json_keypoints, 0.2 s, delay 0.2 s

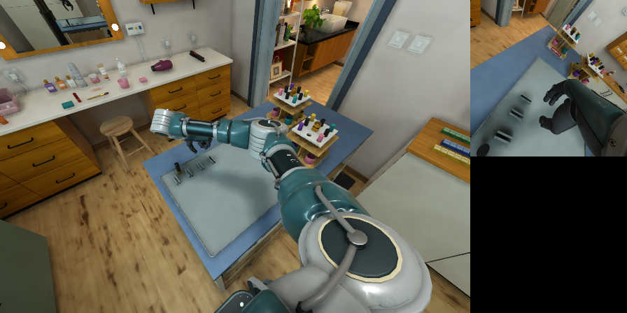R 646 -271 163, -1 -1 -100, 0 -100 1, 31, tips 15 24 124, 24 69 125, 6 70 125, -10 40 66, -21 40 59. Base. Head -39 48. Camera 159 -54 712, 50 -42 -76, -63 -78 2
{"arm": {"points": [648.1, -269.3, 283.0, 646.3, -245.7, 162.7, 646.5, -296.3, 163.4], "thumb": [14.8, 23.9, 124.0], "index": [24.1, 69.3, 125.2], "middle": [6.0, 69.8, 125.5], "ring": [-10.2, 40.2, 65.7], "little": [-21.3, 39.5, 59.4]}, "base": [0.0, 0.0, 0.000], "head": [-0.683, 0.837]}

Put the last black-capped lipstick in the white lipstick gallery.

{"arm": {"points": [698.6, -188.6, 259.1, 694.0, -164.5, 138.9, 701.1, -214.9, 139.3], "thumb": [14.9, 23.7, 124.0], "middle": [5.9, 69.8, 125.5], "ring": [-10.3, 40.2, 65.3], "little": [-21.8, 40.1, 59.2]}}
